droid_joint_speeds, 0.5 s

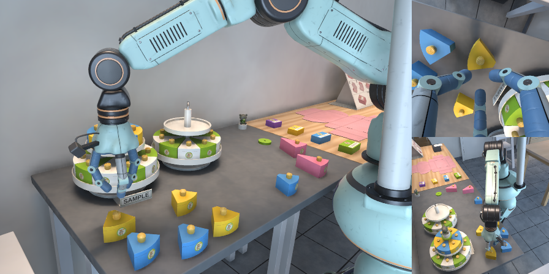R joints -58 53 64 -8 60 77, 324 544 115, -1 -1 -100, 96 -27 0, 30, tips 0 -23 146, 20 12 146, -20 11 146. Torso joints 273. Base. Camera -232 819 455, 68 -65 -34, -67 -74 5

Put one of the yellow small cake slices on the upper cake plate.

[-0.02, 0.11, -0.05, -0.01, -0.06, 0.03, 0.79, 0.000, 0.000, 0.000, 0.000, 0.000, 0.000, 0.000, 0.000, 0.000, 0.000, 0.000, 0.000, 0.000]
